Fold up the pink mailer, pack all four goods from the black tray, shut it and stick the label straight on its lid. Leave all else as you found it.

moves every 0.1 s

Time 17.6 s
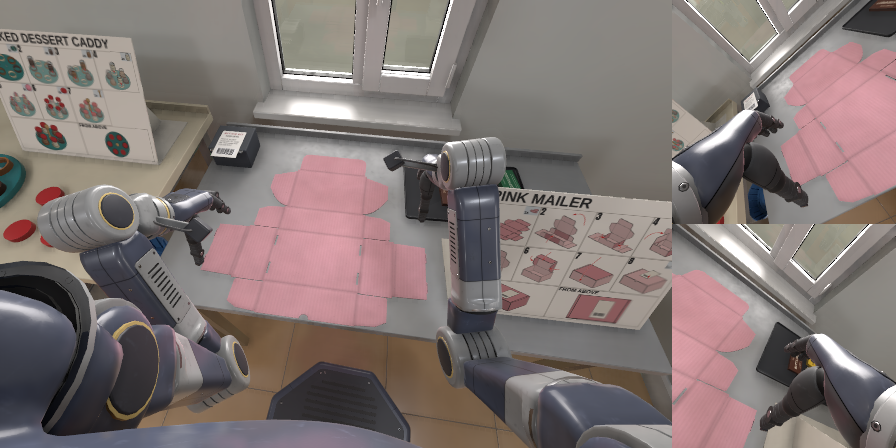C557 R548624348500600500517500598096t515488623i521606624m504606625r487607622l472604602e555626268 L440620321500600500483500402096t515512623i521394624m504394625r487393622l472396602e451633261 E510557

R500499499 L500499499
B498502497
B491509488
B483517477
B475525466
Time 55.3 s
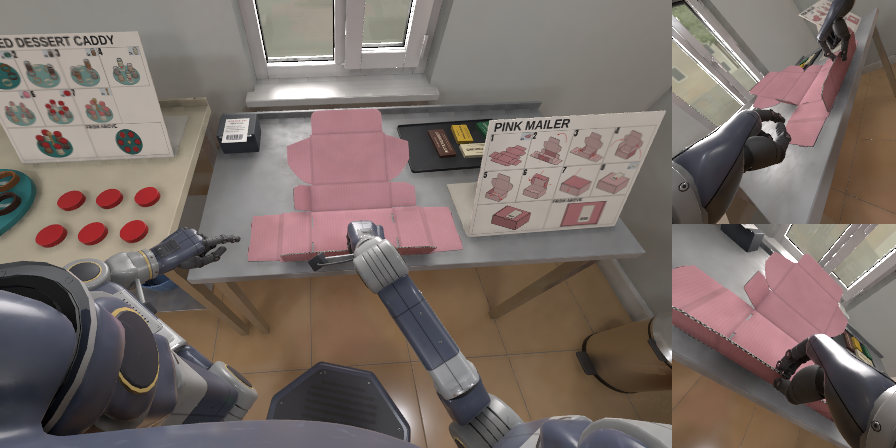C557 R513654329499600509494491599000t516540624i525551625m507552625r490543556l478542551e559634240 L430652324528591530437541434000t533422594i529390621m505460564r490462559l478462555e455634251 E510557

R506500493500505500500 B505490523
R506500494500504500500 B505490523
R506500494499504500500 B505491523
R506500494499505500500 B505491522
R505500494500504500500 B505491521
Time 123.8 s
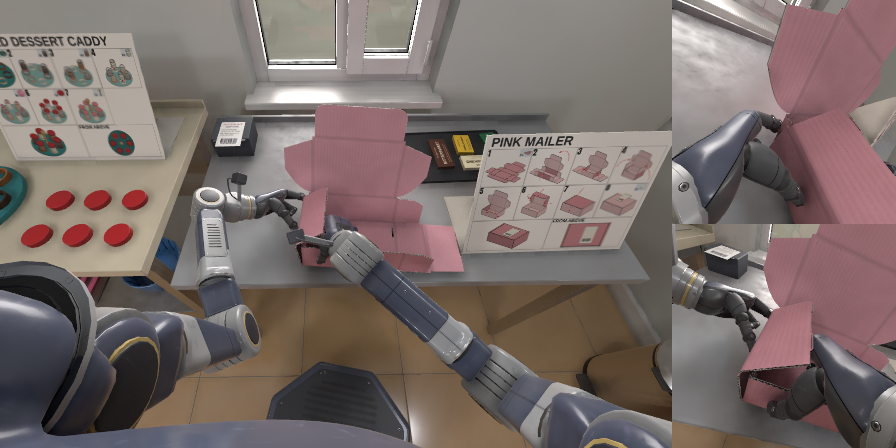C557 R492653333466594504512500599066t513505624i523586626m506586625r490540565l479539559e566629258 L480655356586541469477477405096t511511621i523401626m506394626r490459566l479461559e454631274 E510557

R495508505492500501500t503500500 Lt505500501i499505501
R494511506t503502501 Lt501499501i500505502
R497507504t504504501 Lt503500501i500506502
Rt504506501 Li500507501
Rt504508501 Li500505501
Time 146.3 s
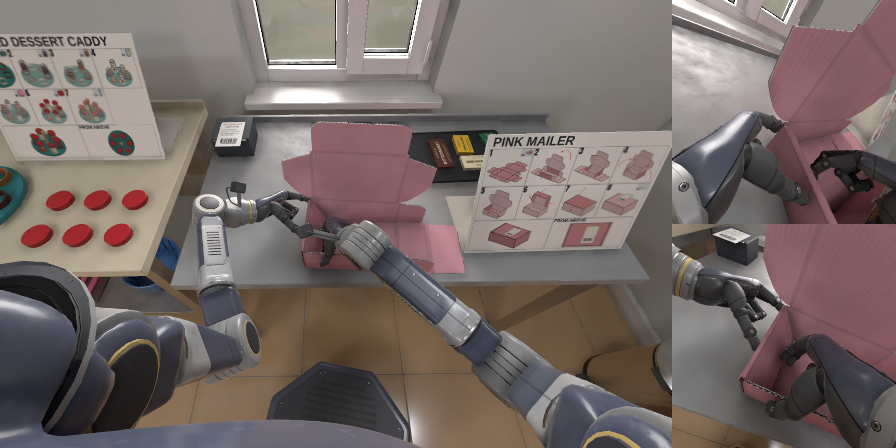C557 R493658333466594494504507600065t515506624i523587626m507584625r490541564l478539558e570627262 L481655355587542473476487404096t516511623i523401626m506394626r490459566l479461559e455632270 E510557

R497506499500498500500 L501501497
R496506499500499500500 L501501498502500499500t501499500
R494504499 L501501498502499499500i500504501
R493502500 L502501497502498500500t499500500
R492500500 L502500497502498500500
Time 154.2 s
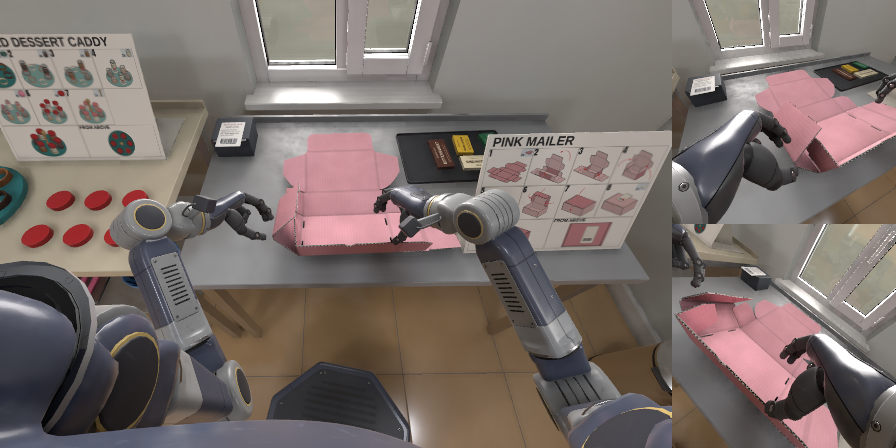C557 R531633336476597505462486592068t516505624i524588626m507588625r490541566l478539559e590623251 L462634334557582495493499400035t515478624i523429626m506427625r490459566l479461559e454634250 E510557

R522497501505489496500 L541499490501498517500t501490498i500506499m500505499r500500498l500500499
R522497502505490496500 L541499490501498518500t500499500i500501500m500501500r500501500l501500500
R521497502505490496500 L541499490501498518500t501495499i500502499m500503499r500500499l500500499
R521497501505490497500 L540499490501498517500t500504501i500497501m500499501r500500501l500500501
R522497501505490497500 L540500490501498517500
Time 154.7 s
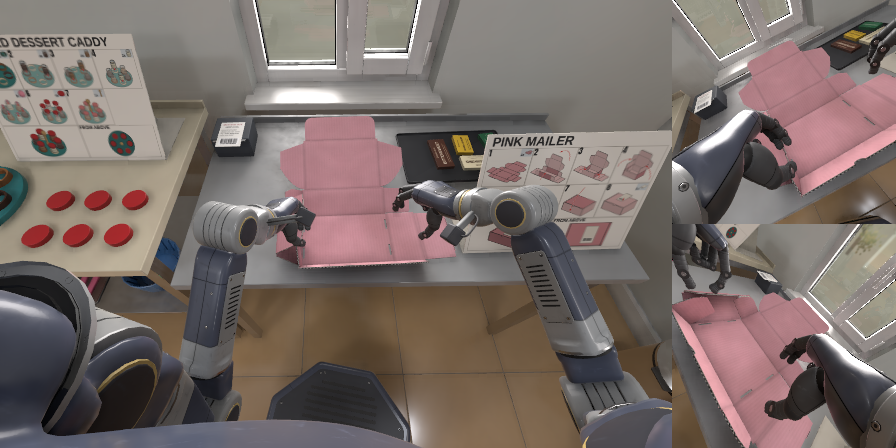C557 R543632338482598510444481580068t516505624i524588626m507588625r490541566l478539559e596620249 L484635329526597498497499400025t515472623i523433625m506431624r490460565l479461559e450634246 E510557

R522497501505490496500e514491498 L540500490501498518500i500497501m500499501
R522497501505490496500 L540500490501498518500
R517498501504492497500 L530499492501498514500
L513499496
R500499499 L501500499500500501500
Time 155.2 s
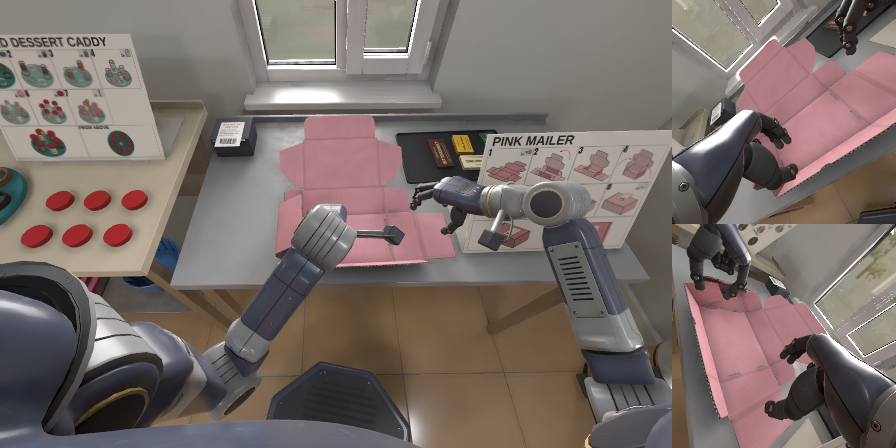C557 R553631339485598515431479570068t516505624i524588626m507588625r490541566l478539559e601616247 L500634325500600500500500400031t515476624i524430626m506430625r490460566l478461560e455634259 E510557

hold
R498499499
hold
hold
R498500499 L498500499
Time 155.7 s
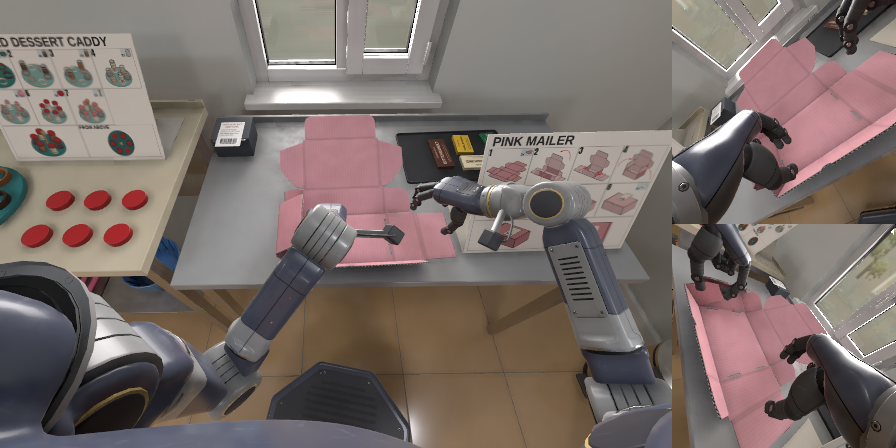C557 R553631339485598515431479570068t516505624i524588626m507588625r490541566l478539559e601616248 L500635325500600500500500400031t515476624i524430626m506430625r490460566l478461560e455634259 E510557

hold
R498500499
hold
hold
hold
Rt516507501i500509498m500504501r500499501
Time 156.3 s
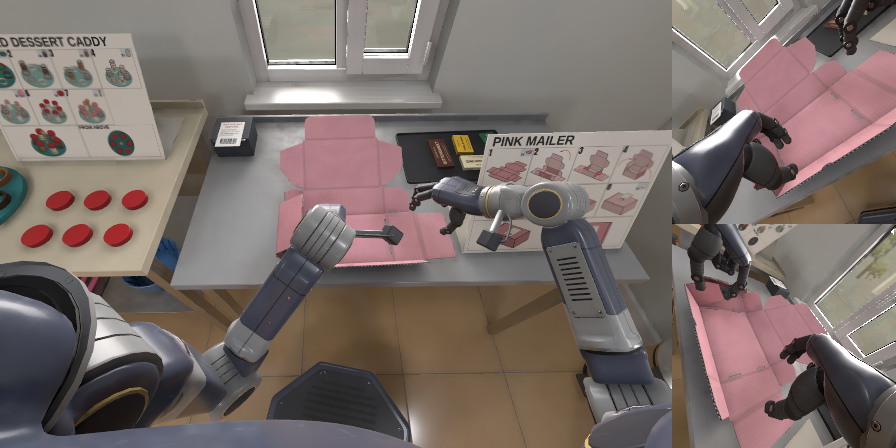C557 R553631339485598515431479570068t516506625i524589626m507588625r490541566l478539559e601616248 L500635325500600500500500400031t515476624i524430626m506430625r490460566l478461560e455634259 E510557

Rt543532494i501523495m499517501r499500517l500499504
Rt554557478i502540484m499538495r495527548l497508529
Rt536573460i502539479m498555480r493579545l487543544
Rt498569456i501529479m498544478r493597514l480578523
Rt485543471r497574483l484569499
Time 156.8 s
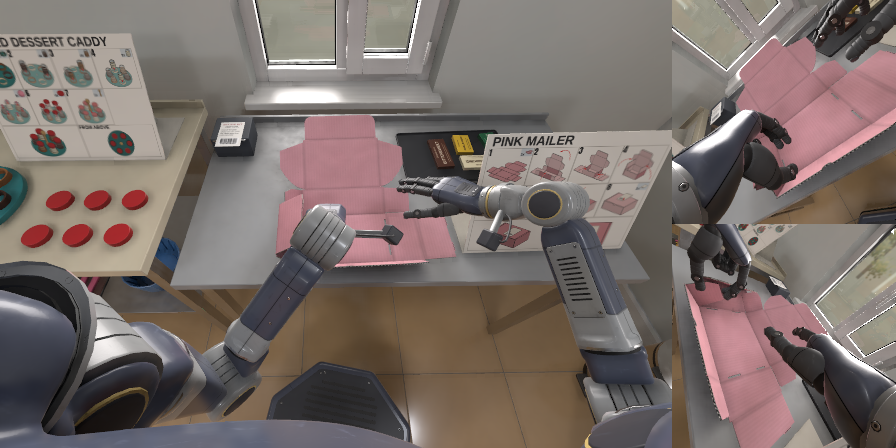C557 R553631339485598515431479570037t569592582i526639602m504649607r483626613l461598603e601616248 L500635325500600500500500400031t515476624i524430626m506430625r490460566l478461560e455634259 E510557

Rt486518488i500504496m500504496r500523488l494532489
Rt493503500i501496504m500490508r500503497l499509493
Rt494494509i502491509m500445522r501478513l501495504
Rt489487515i502479516m501401497r504426509l507461512
Rt481481515i502475516m501407455r507404471l516426491
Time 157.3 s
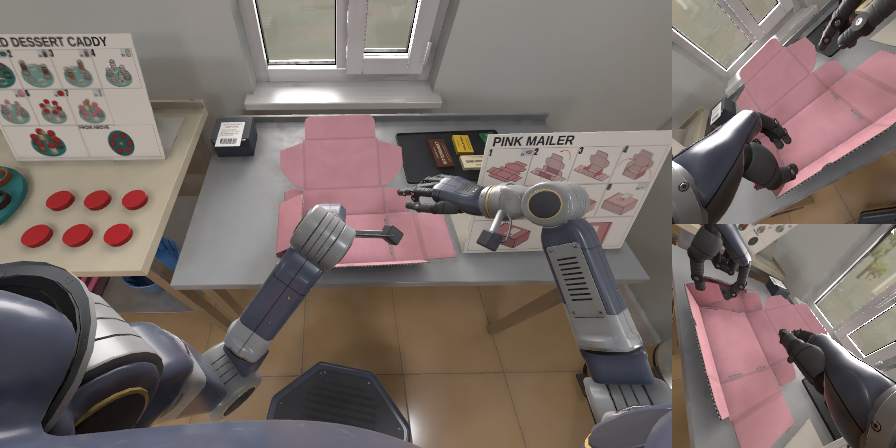C557 R553631339485598515431479570000t551592589i528625613m507567618r485584620l463588604e601616248 L500635325500600500500500400031t515476624i524430626m506430625r490460566l478461560e455634259 E510557

Rt480485509i501482510m499448442r506431444l516434460
Rt487491503i500491505m500488464r503475450l516468454
Rt494496500i500496502l505496471
Rt498498500m500501494r500500495l500500490
Rt500498501m500501495r500501496
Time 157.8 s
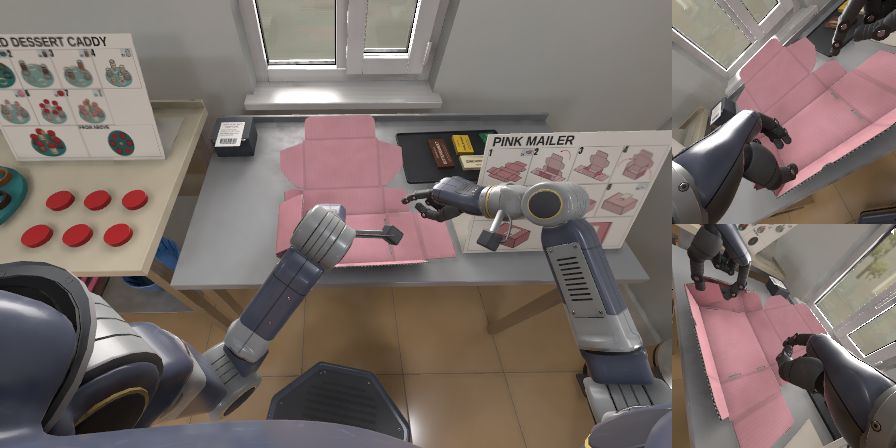C557 R553631339485598515431479570000t533580594i529610621m505540566r490537562l478537556e601616248 L500635325500600500500500400031t515476624i524430626m506430625r490460566l478461560e455634259 E510557

Rt499493508i499499501m500500501
Rt499471524i497498502m500498521r500501499l501500500
Rt493437531i496496502m500526552r500501503l501501501
Rt487424521i496496502m501560554l501501503
Rt486442506r500502505
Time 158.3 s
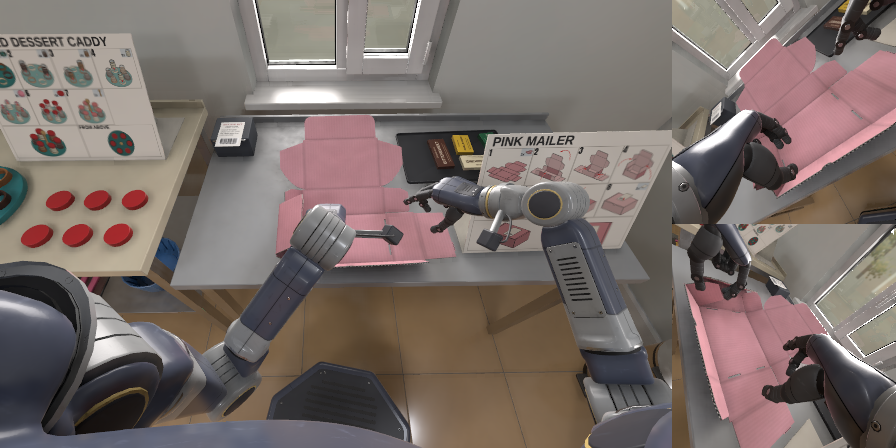C557 R553631339485598515431479570067t524511628i525607624m506578624r490539563l479538557e601616248 L500635325500600500500500400031t515476624i524430626m506430625r490460566l478461560e455634259 E510557

Rt488465496m501538508
Rm500518499
Rl500501501
hold
R495499499500501500500t500510501i500489501m500491500l500501501 L493499501500500498500t500507500i500494500m500494500
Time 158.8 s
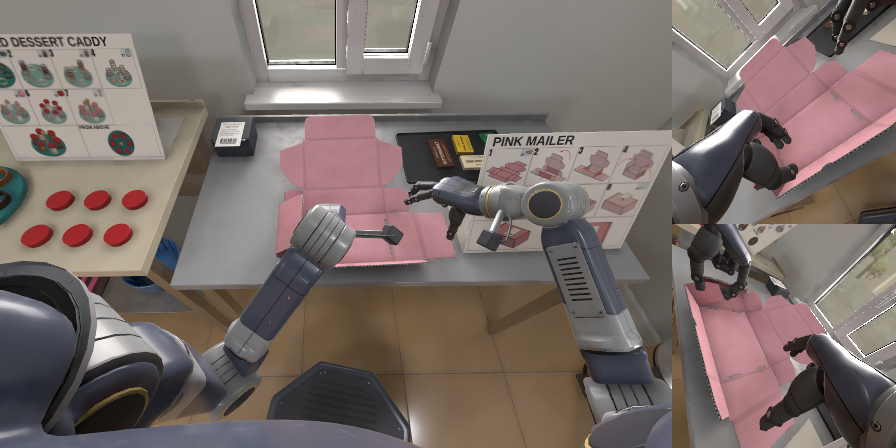C557 R552631339485598515432479570096t515488623i524606624m506605625r490540566l479539559e601616248 L500635325500600500500500400031t515476624i524430626m506430625r490460566l478461560e455634259 E510557

R485499498500505500500t500511501i500484501m500487500 L479496503500501492500t500515500i500485500m500486500
R476500497500508500500t500514501i500486501m500487501 L467494505500501487500t500522500i500478500m500478500
R473499496500509500500t500512500i500487500m500487500 L462493505500501485500t500525500i500475500m500475500
R473499496500509500500t500512500i500487500m500488500 L462493505500501485500t500521499i500482499m500478499
R474499496500510499500t500512500i500489500m500488500 L463493506500501486500t500514498i500490498m500486499
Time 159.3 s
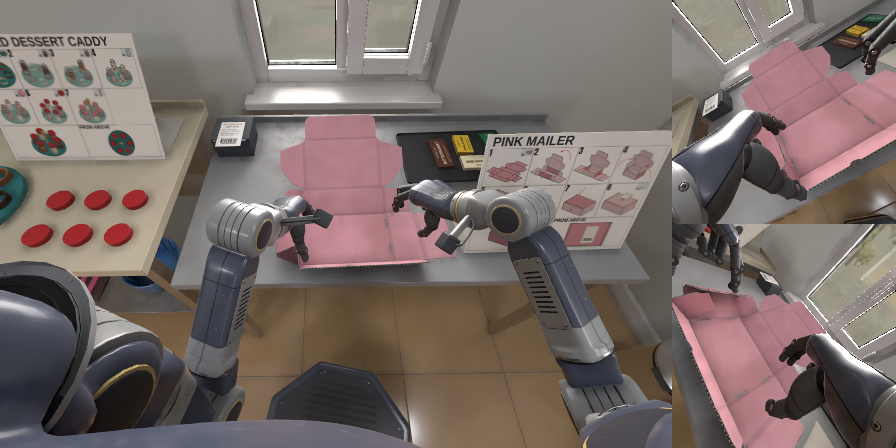C557 R540631338488598516443479580058t515509624i524581625m506583625r490540566l479539559e596620248 L483631328525597499498500400095t515508624i524399626m506397625r490460566l478461560e450634249 E510557

R474500496500510500500t500512500i500488500m500488500 L464493507500501486500i500495498
R475501494501509500500t500510500i500495500m500488500 L465495508499501486500i500494498m500498500
R477502492501509500500t500509500i500495500m500495500e485508499 L465498510499502486500
R479504490501509500500t500503500i500497500m500496500 L465502513499504487500
R481505487501509500500t500503500i500497500 L465504517499506487500
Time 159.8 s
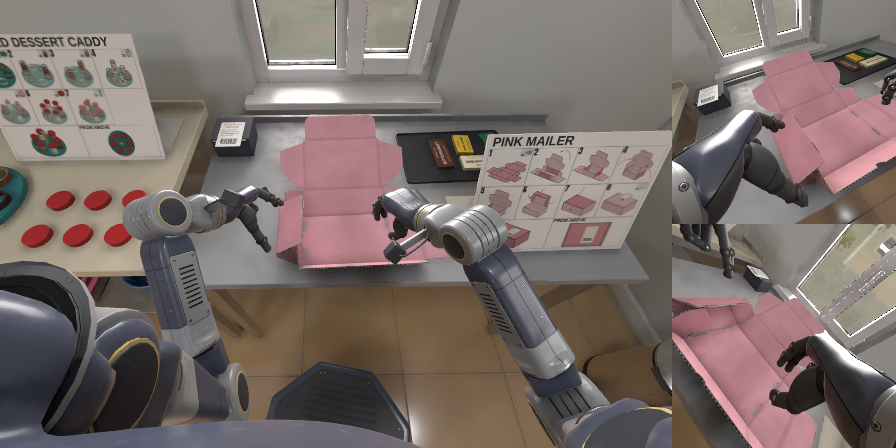C557 R527633334491598520459478588034t515522625i524571625m506571625r490540566l479539559e587625248 L464630335549587496493499400096t515512623i523396625m506393625r490460566l478461560e453634252 E510557

R482506485501509500500t500503499i500497499m500497499 L465505518498506487500
R482507485501509500500t500501500i500499500m500499500 L465507519498506487500
R483507484501510500500t500501500 L467508519499506487500
R483507483501510500500e472509479 L472510520498506489500
R484507483501509500500e474507479 L480515523496505491500
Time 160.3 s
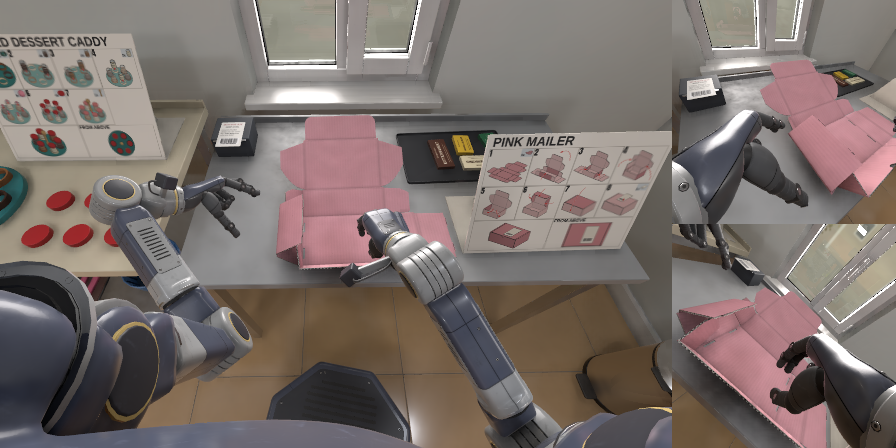C557 R518637325494597523476477594031t515524624i524570625m506570625r490540566l479539559e572632238 L447635346568572486481499402096t515512623i523396625m506393625r490460566l478461560e450631272 E510557

R484507484501509500500 L489520526495505494500
R484507484501509500500 L499525527494504497500
R484507484501509500500 L505527527493503498500
R484507483501509500500 L507527527493502498500
R486508486501508500500t500501500i500499500m500499500 L508525523494502499500
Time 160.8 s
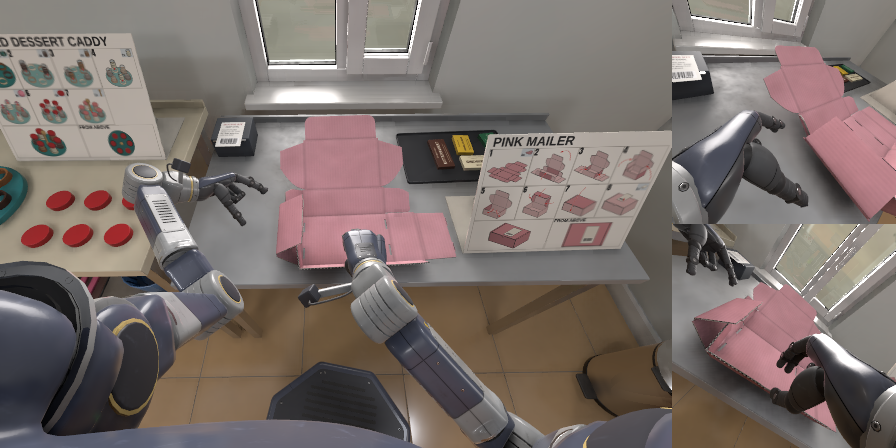C557 R508640317498597525492474596031t515524624i524570625m506570625r490540566l479539559e567633234 L447649360571564472473488404096t515512623i523396625m506393625r490460566l478461560e445625287 E510557

R493510494 L512520511496501500500
R499512501 L515515502498500501500
R501513503 L516514500499501502500
R501512503 L515513500499501501500
R501512503 L515513500
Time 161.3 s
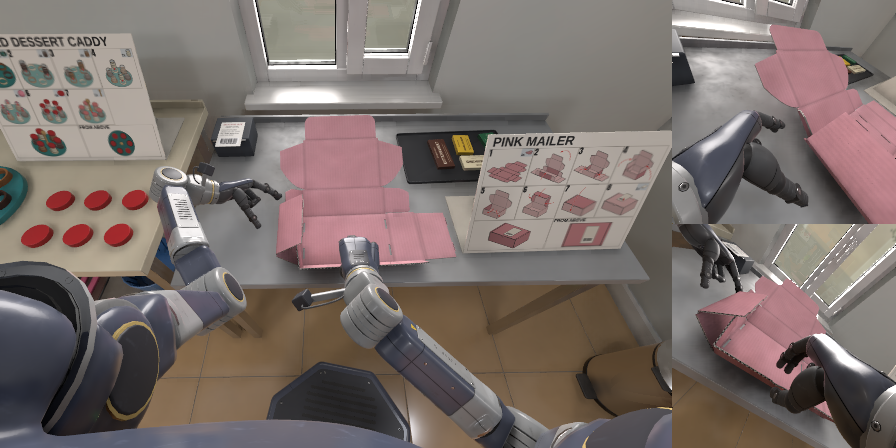C557 R507647318499597526494474596029t515525624i524569625m506569625r490540566l479539559e569633236 L455658363570563468471484406096t515512623i523396625m506393625r490460566l478461560e446624288 E510557

R500510503 L513511500499500501500
R500505501 L507506499
L502501499500500500500
hold
R501499499
hold
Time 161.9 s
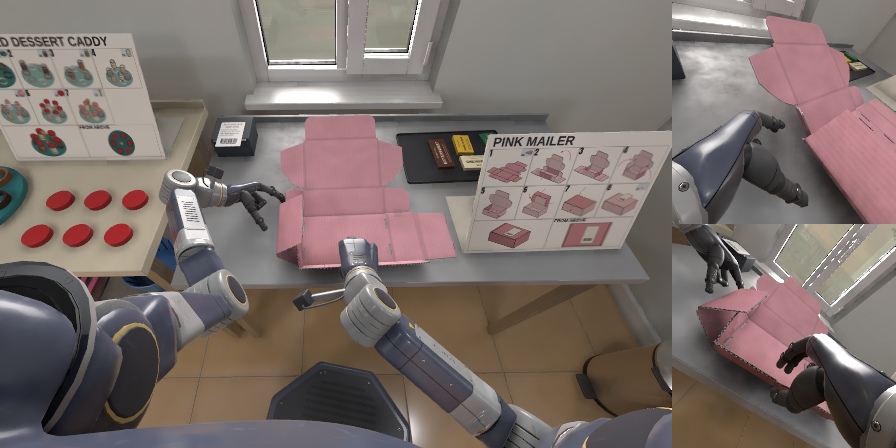C557 R507649319499597526494474596029t515525624i524569625m506569625r490540566l479539559e570632236 L457660363570563467471483406096t515512623i523396625m506393625r490460566l478461560e447625288 E510557

Re497501497
R502499499 L501498499
hold
hold
hold
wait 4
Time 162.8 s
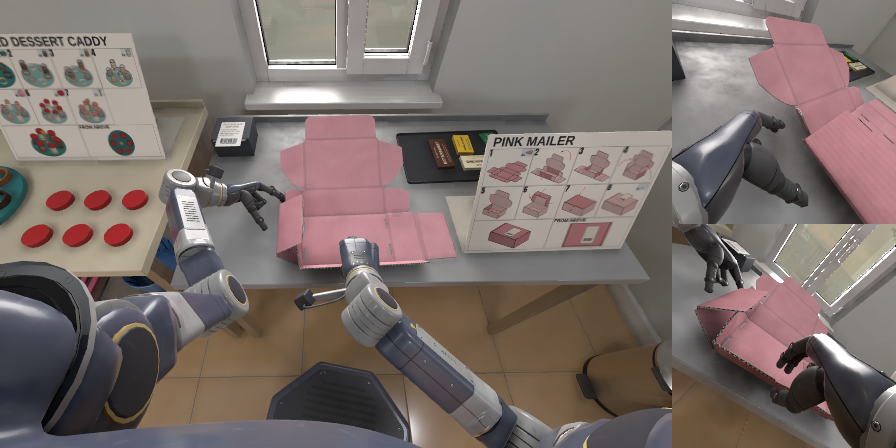C557 R508649319499597526494474596029t515525624i524569625m506569625r490540566l479539559e570632236 L457660363570563467471483406096t515512623i523396625m506393625r490460566l478461560e448625288 E510557

R500506501t500501500i500499500
R500513502t500508498i499496499m500497499r500500499l500500499
R501515503t500503500i500497500m500497500r500500501l501500500
R501514503t500507498i500497499m500497499r500500499
R500508501t500498501i500500501m500499501r500500501l500500501
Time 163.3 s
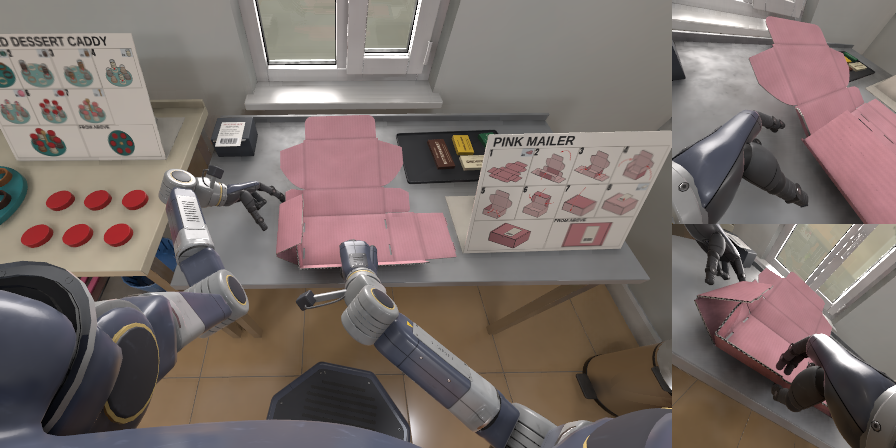C557 R508655320499597526494474597021t515530624i524565625m506566625r490540566l479539559e572632237 L457660363570563467471483406096t515512623i523396625m506393625r490460566l478461560e447625287 E510557

R500502499t500505499i500497499m500497499r500500499l500500499
Rt500496501i500501500m500501500r500500501l500500501
Rt500501501i500497500m500497500
Rt500501501m500497501l500500501
Rt500504500i500497500
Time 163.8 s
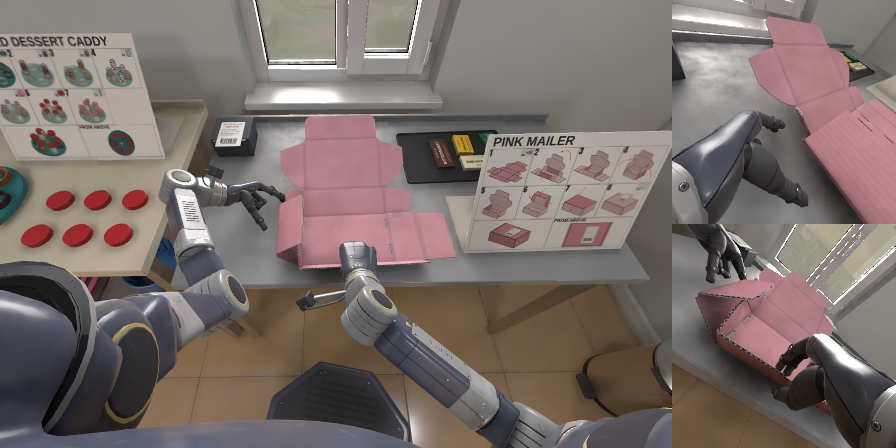C557 R508656320499597526494474596017t515531624i524563625m506563625r490540566l479539560e573632237 L457660363570563467471483406096t515512623i523396625m506393625r490460566l478461560e448625288 E510557

Rt500505500i500496500m500495500
Rt499504500i500496500m500495500
Rt500504500i500496500m500495500
Rt500504500i500496500m500495500
Rt500504500i500496500m500495500
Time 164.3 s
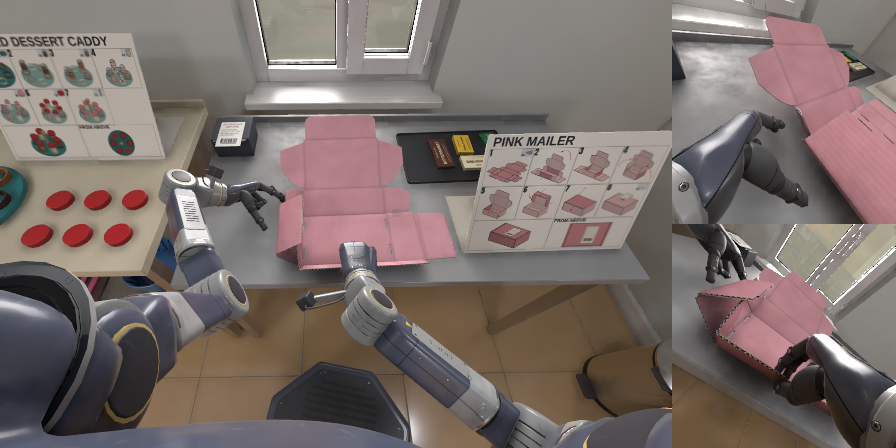C557 R508656320499597526494474596005t515537624i524557625m506556626r490540566l479539560e573632237 L457660363570563467471483406096t515512623i523396625m506393625r490460566l478461560e448625288 E510557

Rt500504500i500495500m500495500
Rt499500500i500495500m500500499
Rt500502499i500498500m500498499
Rt502517494i498495497m500492496r500500498l500500498
Rt504531486i497488494m499485493r500500497l501500497
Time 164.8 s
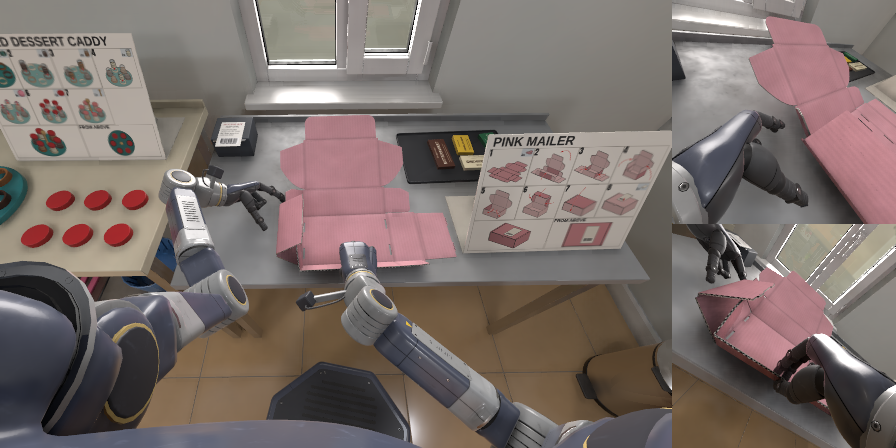C557 R508656320499597526494474596000t515538625i524553625m506553625r490540566l478539560e573632237 L457660363570563467471483406096t515512623i523396625m506393625r490460566l478461560e448625288 E510557

Rt505539479i496483491m498482489r500500497
Rm498481489r500500497l501501497
R500498500495500500500r500500497
R500497502490500500500t505536480r500500497l500500498
R500500504489500500500i498483492r500500497l500500498e428504467
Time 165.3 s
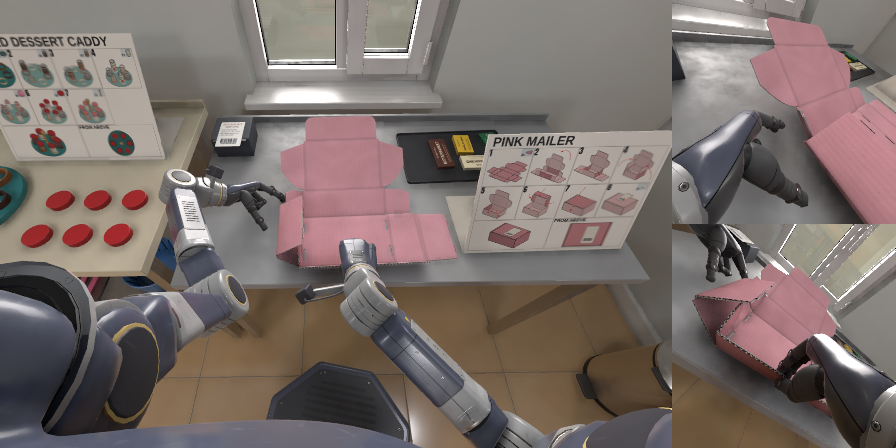C557 R507655321499598519494481598000t514541624i521553625m505553625r490540561l479540555e563634232 L457660363570563467471483406096t515512623i523396625m506393625r490460566l478461560e447625287 E510557

R501503506489500499500e420496472
R501507508489500499500m499481489r500501497l500501498e430490490
R500512509488500499500
R500514508487500499500
R500514508487500499500t505538479i495486493m498483491r499501499l500501498
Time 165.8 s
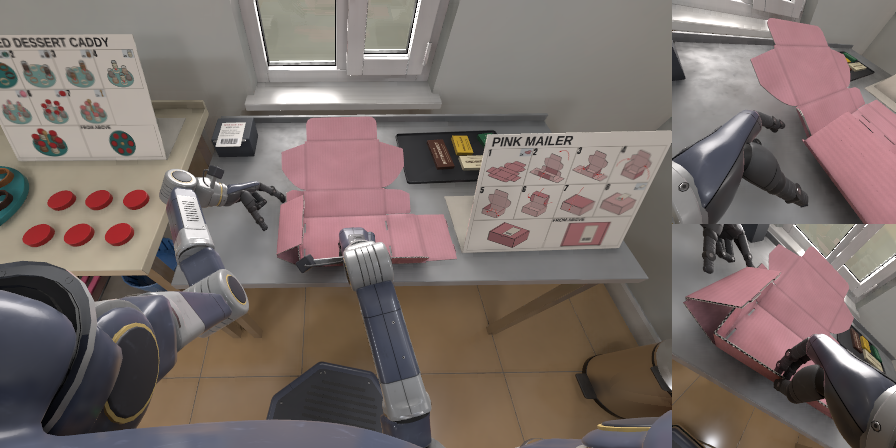C557 R507655325500600499494501600000t515538625i524550624m506551624r490541558l479541553e527629229 L457660364570563467471483406096t515512623i523396625m506393625r490460566l478461560e447625289 E510557

R500514505490500499500
hold
Ri495488494m498485491r500501499
hold
R500513498
hold
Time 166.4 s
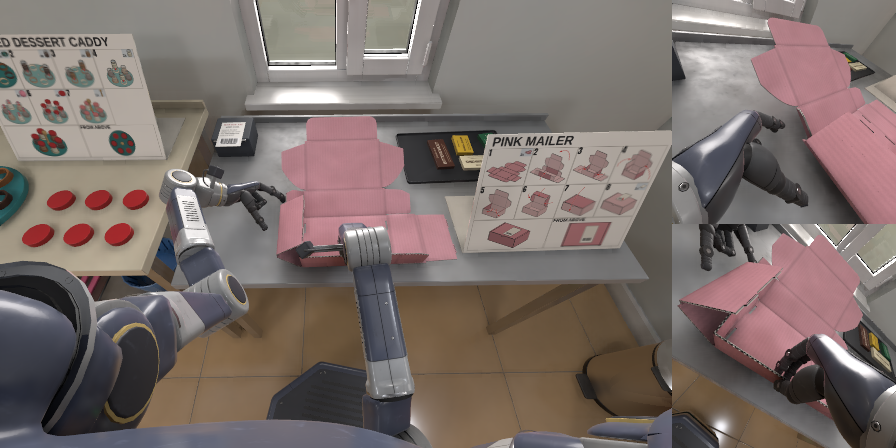C557 R507655327500600491494509599000t515538625i525549623m506550623r490542556l478541551e521626232 L457660363570563467471483406096t515512623i523396625m506393625r490460566l478461560e447625289 E510557

hold
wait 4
R500513500 L504500503498501499500
R500513502 L509500505496503498500
R500513504 L510501506496504498500
R500513504 L510501507496503498500
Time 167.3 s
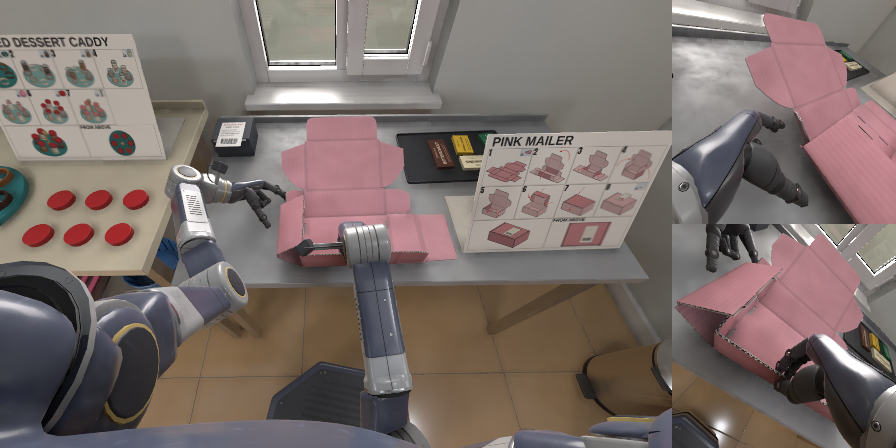C557 R507655328500600491494509599000t515537625i524549623m506549623r490542556l478541551e520625234 L460660365570560462467480408096t515512623i523396625m506393625r490460566l478461560e447623292 E510557

R500513504 L509501507496503498500
R500513504 L510501506496503498500
L512500504498503499500
L514500502
L516501502500502500500
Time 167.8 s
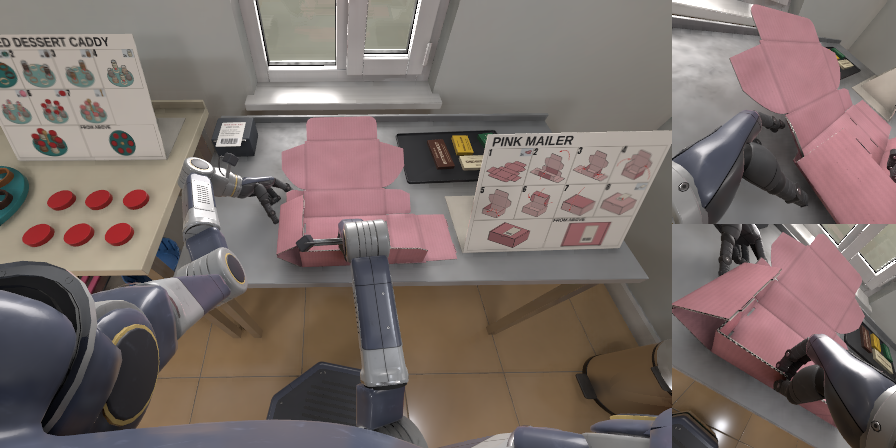C557 R507655329500600490494510599000t514537625i524548623m506548622r490542556l478542551e518624235 L467660367569556455462476411096t515512623i523396625m506393625r490460566l478461560e447620297 E510557

L516501502500502499500
L511497499505502497500
L507494495509503495500
L505494491509502495500i502497499
L504495489506500495500i503497499
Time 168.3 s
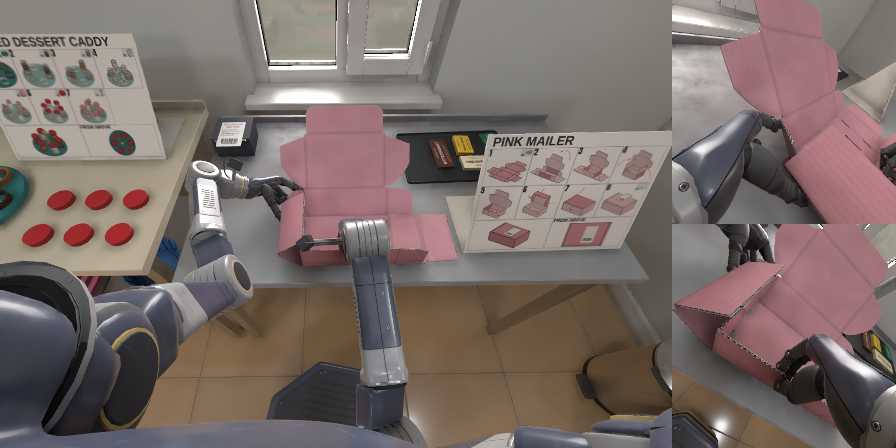C557 R507656329500600490494510599000t514536625i524548623m506547622r490542556l478541551e518624235 L472658366571557459458487410096t515512623i521394624m506393625r490460566l478461560e450622293 E510557

L504496492503500497500
Li504500500
Lt502500500i504501501
Li504502501
L503500497500502499500i504503501
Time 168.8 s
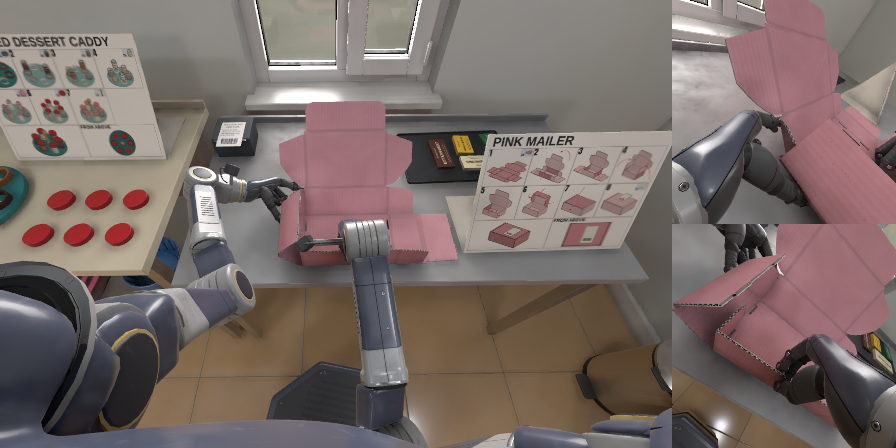C557 R507656329500600490494510599000t514536625i524547622m506547622r490542556l478542551e518624235 L472657364573556461459491409096t514512623i523392623m506393625r490460566l478461560e451624291 E510557

L503498491501500497500t502500500i504503501e506504494
R501512501 L503497485501498495500i504504501
L504497483500495494500i503505502
R501512501 L505496483498492494500t502500500
L506496483496490494500
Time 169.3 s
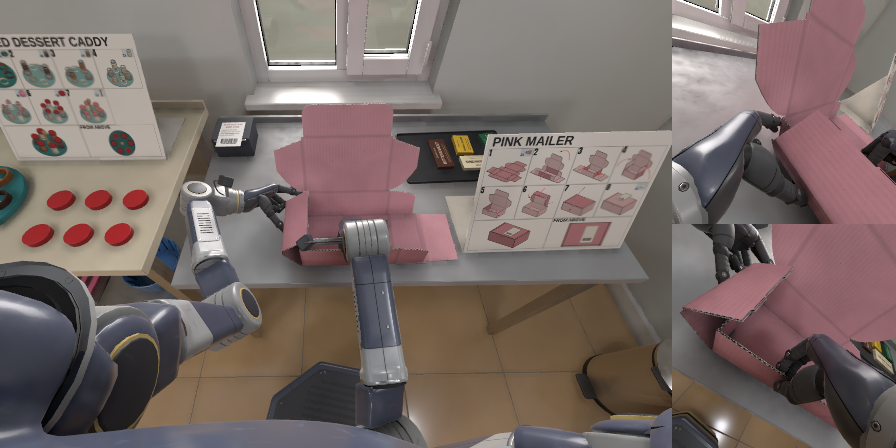C557 R507656330500599490494510599000t514536625i524547622m506547622r490542556l478541551e518624236 L473655358581549468466494406096t515512623i525393624m506393625r490460566l478461560e454628282 E510557

R501512501 L507497484494489495500i501504501
R501512502 L509497486494487497500t502500499i500504501
L509497488493487498500
L506494493489491500500
L504493498486496501500t503499500i500505502
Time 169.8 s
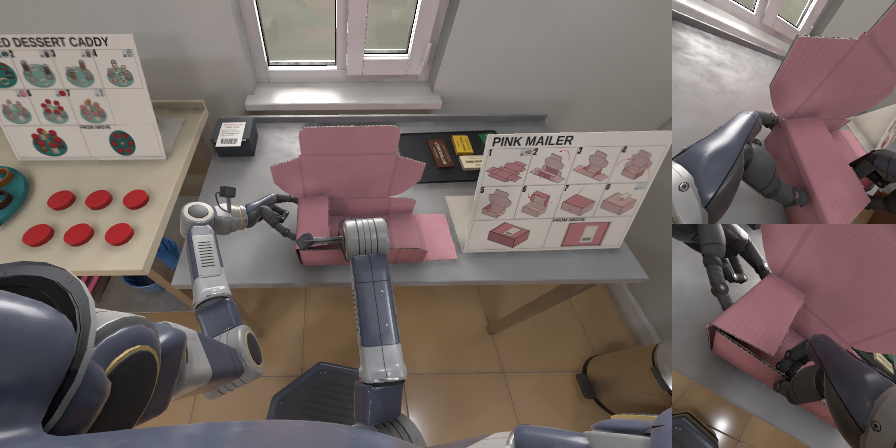C557 R507656330500599490494510599000t514535625i524547622m506547622r490542556l478541551e517624236 L476652353589542481487482402096t514512622i525392623m506391625r490460566l478461560e457633267 E510557

L505493499486495501500t503496502i499506502m500504501
L506494499488492501500t504496501
L508498497493489500500t505497501i499506502m500506501
L510501496498486500500t503497501i499505502m501507502
L509503494505489500500t500499501m501508502
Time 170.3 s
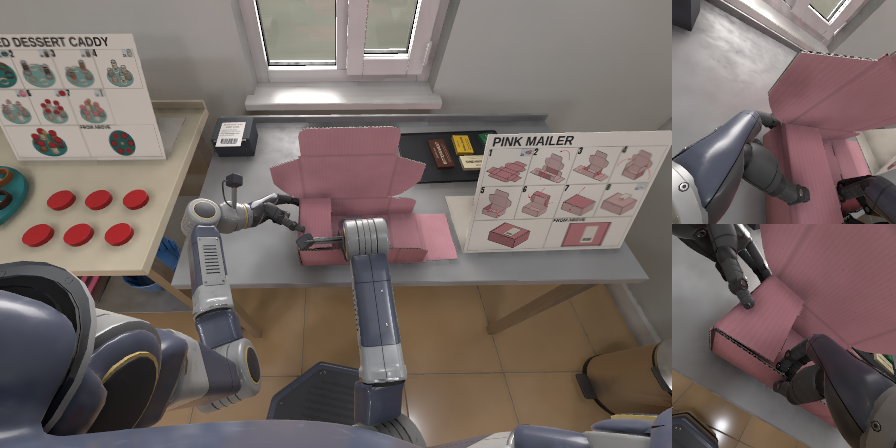C557 R507656330500599490494510599000t514535625i524547622m506546622r490542556l478541551e517624236 L479650353591540491505466406096t519509623i525393624m506389624r490460566l478461560e456634259 E510557

L507505494510494500500t497502501i498506502m501509502
L504505495t496502500i498508502m500509502
L503505496502500500500t493502499i498509502m500509501
Lt492501499
L504505495499501501500t491500499i498508502
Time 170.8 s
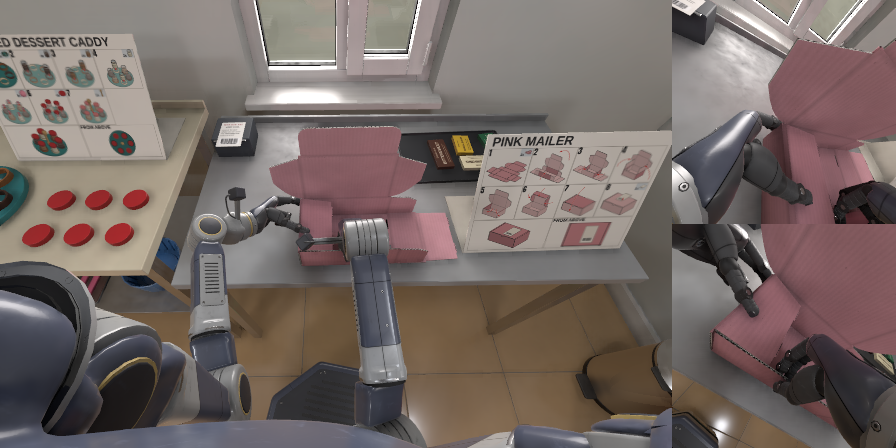C557 R507656330500599490494510599000t514534625i523546622m506546621r490542556l478541551e518624236 L480650353592540501512476404096t521513623i525393624m507394625r490460566l478461560e454634252 E510557

Lt490499499i497508502
Lt489498500
Lt490497500
Lt490496500i498508502
Lt490495500
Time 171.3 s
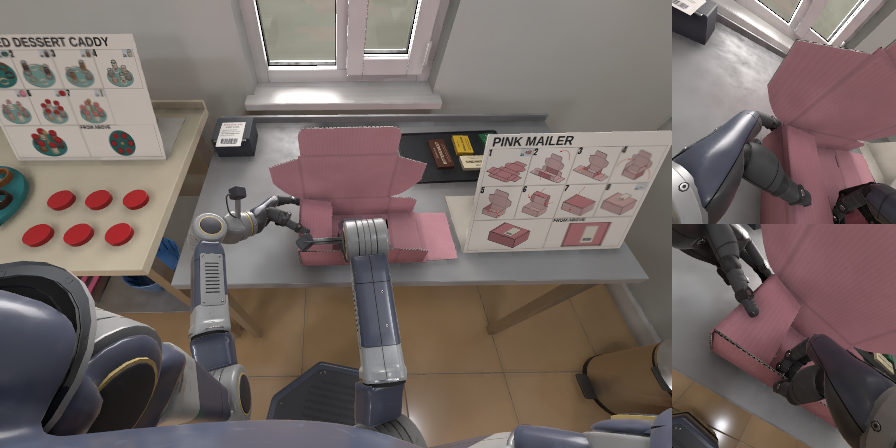C557 R507656330500599490494510599000t514534625i523546622m506546621r490542556l478541551e518624236 L480650353591541502513476404096t519513622i524394624m506394625r490460566l478461560e454634252 E510557

Lt489494500m500505501
Lt491495501i498509503
hold
L503505495t492496500
R501511501 L503505497499502500500t491496500
